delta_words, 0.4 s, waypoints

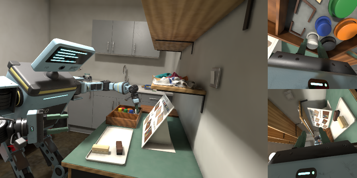R -256 247 558, 87 -1 50, 1 100 0, 44. L 66 400 1313, 24 97 5, -16 -1 99, 35. Base. Camera 1259, 1 15 99, 100 -9 0

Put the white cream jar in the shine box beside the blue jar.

R right 0 L down 9 tipaway 0 close 10
